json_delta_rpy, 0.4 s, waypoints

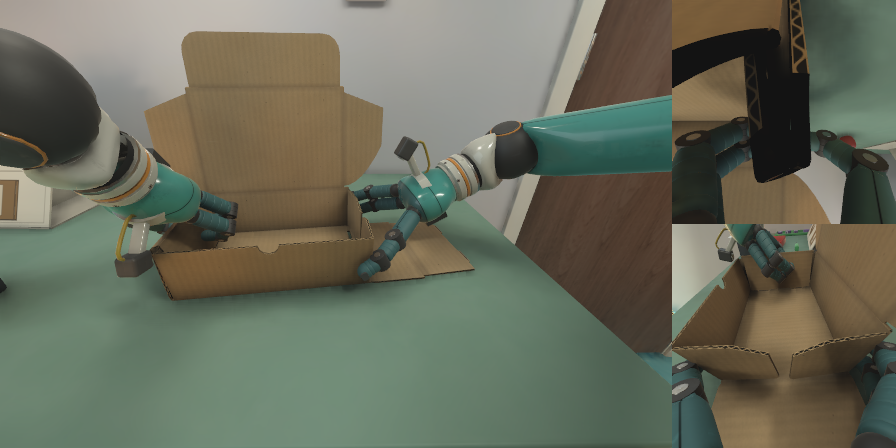R 519 -70 29, 0 88 -47, 100 -1 -1, 126, tips 0 -90 136, 12 88 137, -12 84 140. L 540 141 36, 67 -5 -74, 8 100 1, 16, tips 0 17 128, 12 -16 128, -12 -16 129. Base. Head -7 28. Camera 194 -11 219, 88 -10 -47, -12 -99 0

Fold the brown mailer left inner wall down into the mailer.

{"right": {"position": {"x": 0.5, "y": -0.4, "z": 0.2}, "rotation": {"roll": 0.0, "pitch": 0.1, "yaw": -0.1}, "thumb": {"thumb_x": 0.0, "thumb_y": 20.2, "thumb_z": 10.2}, "index": {"index_x": 0.0, "index_y": -14.6, "index_z": 7.0}, "middle": {"middle_x": 0.0, "middle_y": -14.6, "middle_z": 6.6}}, "left": {"position": {"x": 0.0, "y": 1.7, "z": 0.2}, "rotation": {"roll": -2.0, "pitch": -1.7, "yaw": -2.2}, "grip": 0.00, "thumb": {"thumb_x": 0.0, "thumb_y": -8.9, "thumb_z": -2.2}, "index": {"index_x": 0.0, "index_y": 10.1, "index_z": -3.6}, "middle": {"middle_x": 0.0, "middle_y": 7.1, "middle_z": -1.5}}}
